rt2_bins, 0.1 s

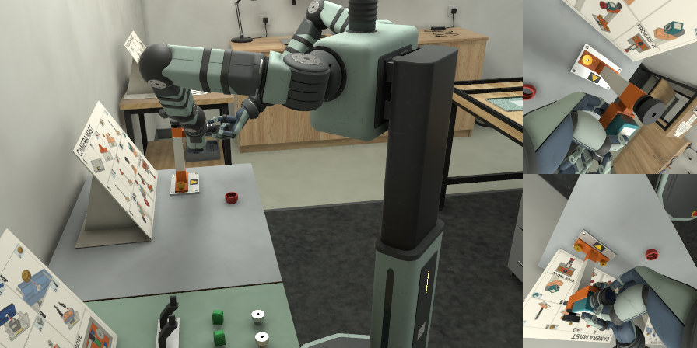R 533 21 184, 71 70 5, -27 34 -90, 13, tips 13 21 105, 13 56 105, 5 37 54, -8 34 49. L 567 58 181, 64 -76 0, -3 -2 100, 33, tips 12 -14 104, 20 -59 106, 4 -59 106, -8 -37 47. Base. Camera -513 1085 710, 57 -71 -42, -79 -62 -3

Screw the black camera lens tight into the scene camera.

0 128 128 128 138 138 129 255 128 128 128 128 128 128 128 128 128 128 128 128 128 128 128 128 128 128 198 128 128 128 128 128 128 128 128 128 128 128 128 128 128 128
